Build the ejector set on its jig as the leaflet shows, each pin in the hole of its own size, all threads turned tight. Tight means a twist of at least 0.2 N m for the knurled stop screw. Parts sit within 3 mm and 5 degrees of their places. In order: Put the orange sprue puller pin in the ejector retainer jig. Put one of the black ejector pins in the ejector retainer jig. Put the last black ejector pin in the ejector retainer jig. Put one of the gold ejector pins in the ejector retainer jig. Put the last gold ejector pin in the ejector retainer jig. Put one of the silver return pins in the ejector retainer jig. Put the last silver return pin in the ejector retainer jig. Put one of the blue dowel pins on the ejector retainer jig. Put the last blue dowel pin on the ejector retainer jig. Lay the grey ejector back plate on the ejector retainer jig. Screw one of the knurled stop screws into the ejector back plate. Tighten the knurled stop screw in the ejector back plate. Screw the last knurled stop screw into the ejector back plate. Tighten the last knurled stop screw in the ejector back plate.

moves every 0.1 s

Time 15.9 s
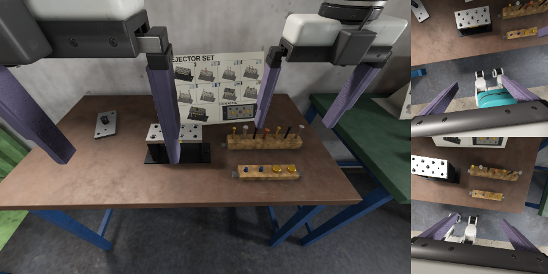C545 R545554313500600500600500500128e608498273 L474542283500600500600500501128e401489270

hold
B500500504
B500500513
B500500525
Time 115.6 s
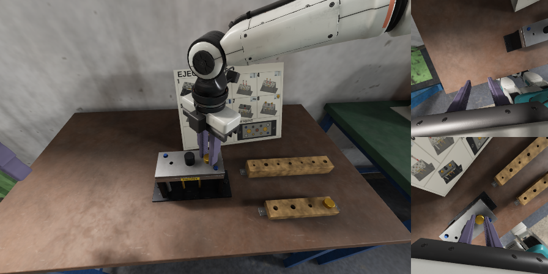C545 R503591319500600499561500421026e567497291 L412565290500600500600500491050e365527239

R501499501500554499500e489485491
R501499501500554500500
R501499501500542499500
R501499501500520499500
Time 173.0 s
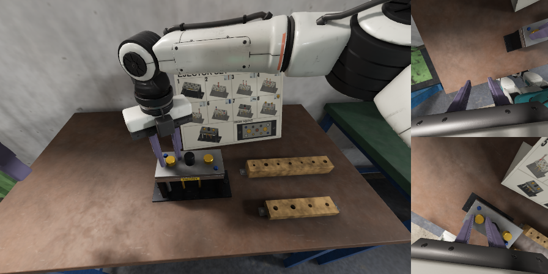C545 R477591318500600500583500556035e549515298 L412565290500600500600500491050e365527239

R500500500500446500500e501506502
R500500500500446500500
R500500500501446500500
R500500500500447500500e502505501
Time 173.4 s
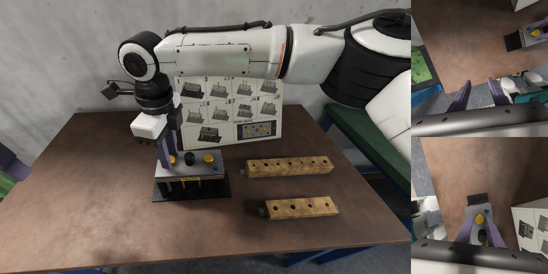C545 R477591318500600500515500599035e550519299 L412565290500600500600500491050e365528239

R500500500500447500500
R500500500500446500500
R500500500500446500500e500505501
R500500501501447500500
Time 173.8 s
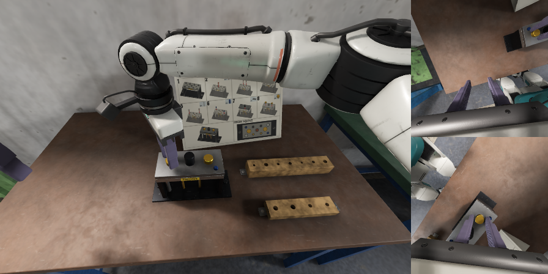C545 R477591318500600500438500578035e550521299 L412565290500600500600500491050e365527239

R500500500501446500500
R500500500500446500500e500505501
R500500500500447500500
R500500500500447500500
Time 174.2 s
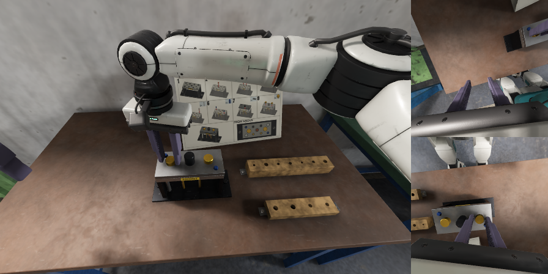C545 R477591318500600500400500508035e550523300 L412565290500600500600500491050e365527239

R500500500500446500500e500504501
R500500500500446500500
R500500500500446500500
R500501500500446500500e501502500
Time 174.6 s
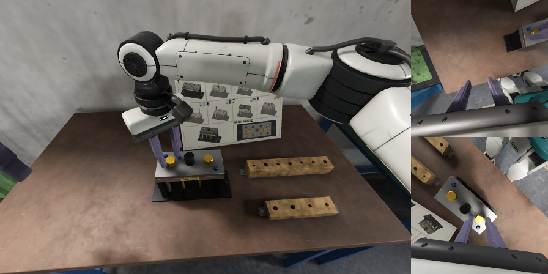C545 R477591318500600500427500432035e550526300 L412565290500600500600500491050e365527239

R500500500500459500500
R500499500500481500500
R500500500500495500500
hold
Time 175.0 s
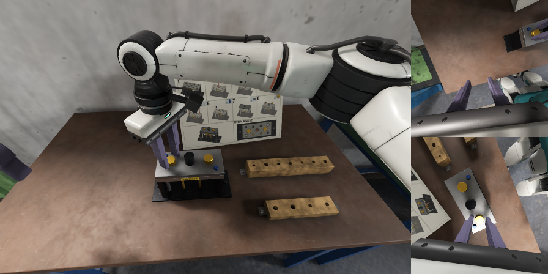C545 R477591318500600500449500414035e550526300 L412565290500600500600500491050e365527239

R500500500500501500482
hold
R500500500500500500500
hold
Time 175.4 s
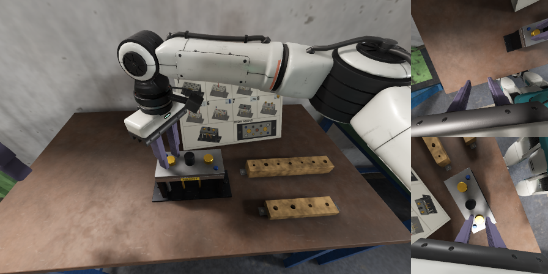C545 R477591318500600500448500414029e550526300 L412565290500600500600500491050e365527239

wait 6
R500501500
hold
hold
R500501500500523500500
R500501500500546500500
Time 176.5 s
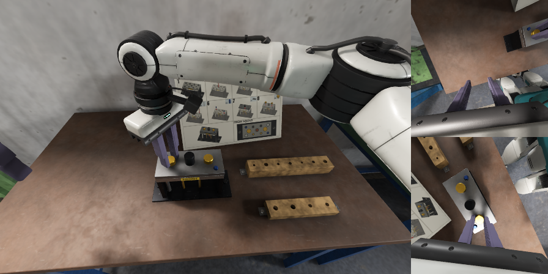C545 R477591318500600500437500423026e550526300 L412565290500600500600500491050e365527239

R500501500500553500500e501494499
R500501500500554500500
R500501500500554500500
R500501500500554500500e501495499
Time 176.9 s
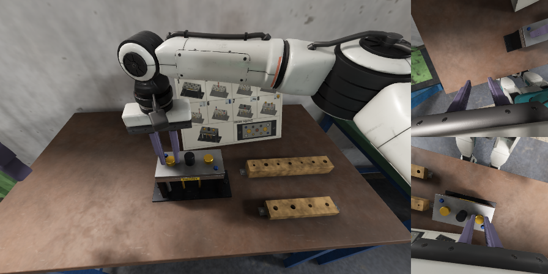C545 R477591318500600500400500494026e550524300 L412565290500600500600500491050e365527239

R500501500500554500500
R500501500500554500500
R501501500500554500500e500495499
R501501500500554500500
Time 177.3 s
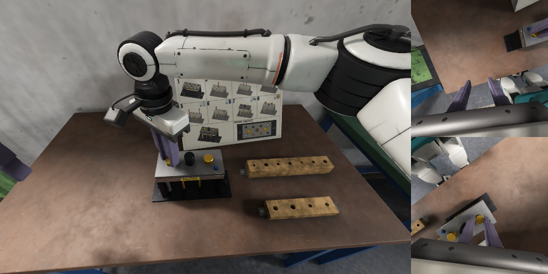C545 R477591318500600500428500569026e550522300 L412565290500600500600500491050e365528239

R501501500500554500500
R501501500500554500500e499493499
R501501500500554500500
R501501500500554499500
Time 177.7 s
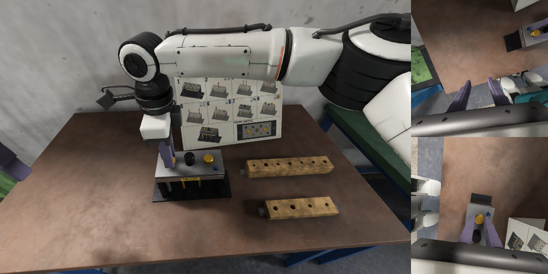C545 R477591318499600500502500600026e550520299 L412565290500600500600500491050e365528239

R501501500500554499500e498492497
R501501499500554500500
R501501499500554500500
R501500499499554500500e499490497
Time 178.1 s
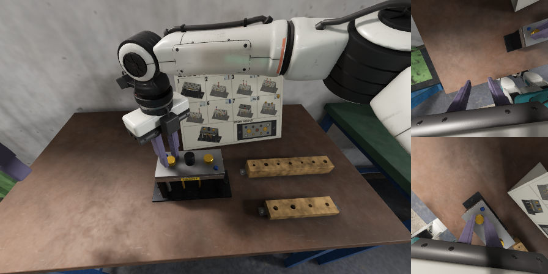C545 R477591318500600501575500566026e549516298 L412565290500600500600500491050e365527239

R501500499499554500500
R501500499500554500500
R501500499500554500500e497492497
R500500499499554500500
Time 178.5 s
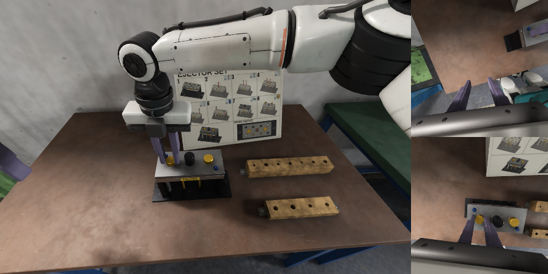C545 R477591318500600501599500490026e549512297 L412565290500600500600500491050e365527239

R500500499499554500500e496490496
R500500499500553500500
R500500499500549500500
R500500499500544500500e496490495
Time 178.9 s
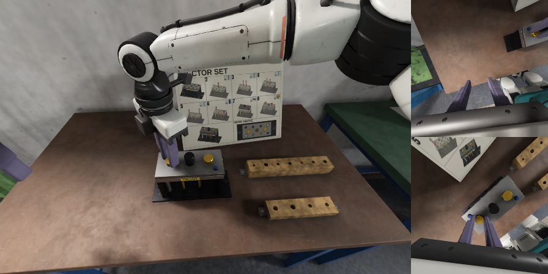C545 R477591318500600500562500422026e547509295 L412565290500600500600500491050e365528239

R500500499500537500500
R500500500500531500500
R501500500499525500500
R501500500500519500500
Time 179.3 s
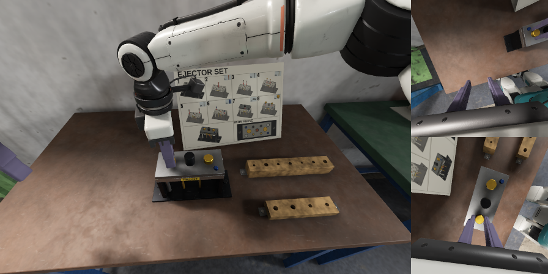C545 R477591318500600500519500402026e546506294 L412565290500600500600500491050e365528239

R500500499500513500500
R500500499500509500500
R500500500500508500500
R500500500500507500500
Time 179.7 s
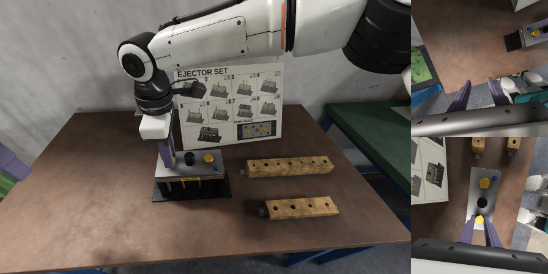C545 R477591318500600500504500400026e546505293 L412565290500600500600500491050e365527239

R500500500500506500500
R500500499500505500500
hold
hold
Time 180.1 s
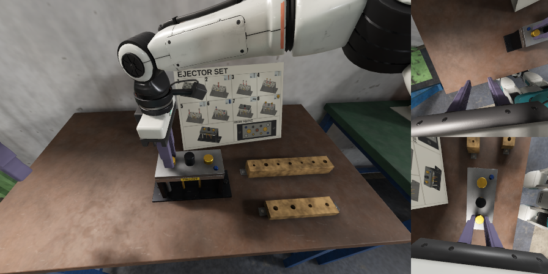C545 R477591318500600500498500400026e546505293 L412565290500600500600500491050e365527239

R500500499500501500520
hold
hold
hold
hold
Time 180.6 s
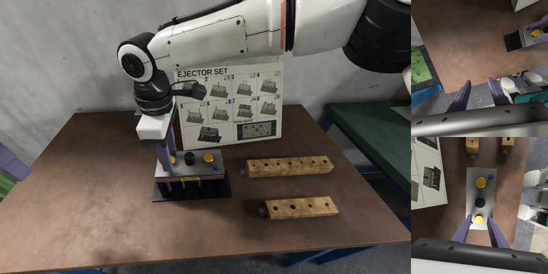C545 R477591317500600500498500400046e545505293 L412565290500600500600500491050e365528239

hold
R500498501
R500487501e500492496
R501476500500499500500e502487494
R507470496500497500500e509485494
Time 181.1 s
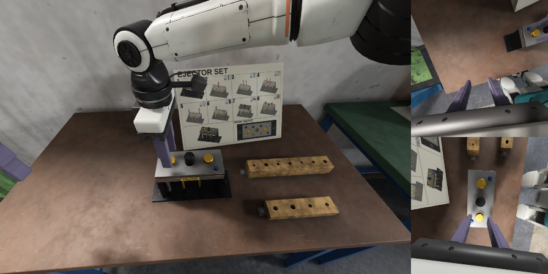C545 R477586318500600500498500400046e546502292 L412565290500600500600500491050e365527239

R515469493500494500534e518483494
R527474488500490500500e531482494
R538480483499486500500e541484494
R543484481499484500500
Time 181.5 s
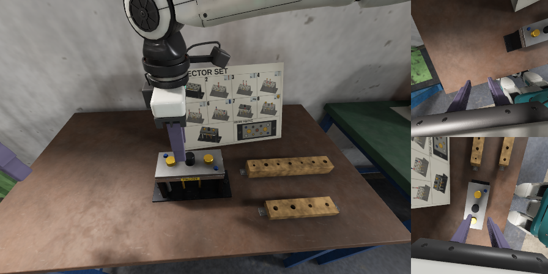C545 R488574312500600500513500401046e559494289 L412565290500600500600500491050e365528239

R543486480499483499500
R543487480499483499500
R544487480499483499500
R545487480500483499500
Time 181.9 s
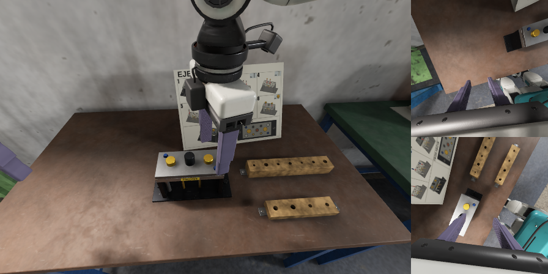C545 R505569305500600500534500406080e580491284 L412565290500600500600500491050e365528239

R544488480499483499500e544500482
R540488481499485499500
R535489484499487499500
R525493488499490499500
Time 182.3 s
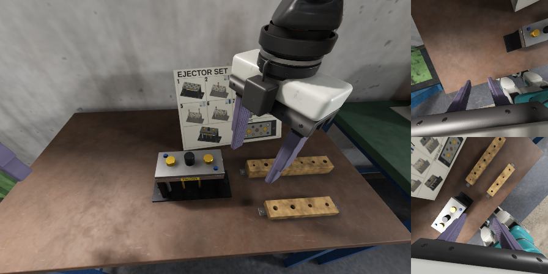C545 R525563296500600501558501418080e598493276 L412565290500600500600500491050e365528239

R516496493499494499500
R507498497499497499500
R502500499
hold
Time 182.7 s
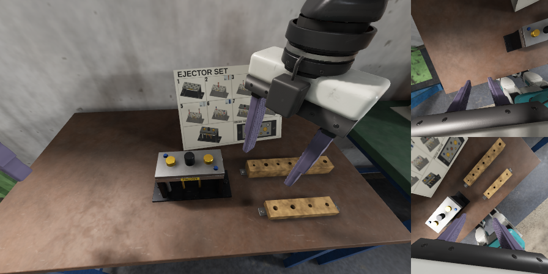C545 R529562294500600500563500422080e602494275 L412565290500600500600500491050e365528239

hold
hold
hold
hold
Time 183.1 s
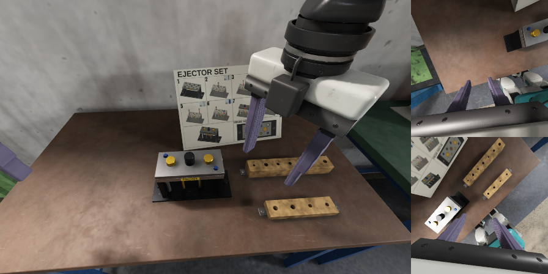C545 R529562294500600500563500422080e602494275 L412565290500600500600500491050e365527239

hold
hold
hold
hold
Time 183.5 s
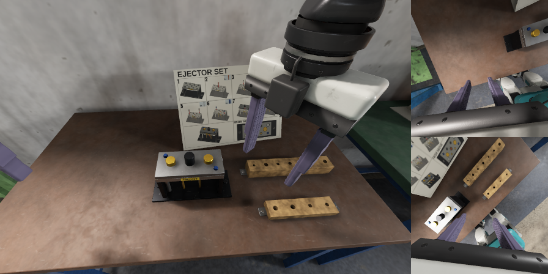C545 R529562294500600500563500422080e602494275 L412565290500600500600500491050e365527239

done
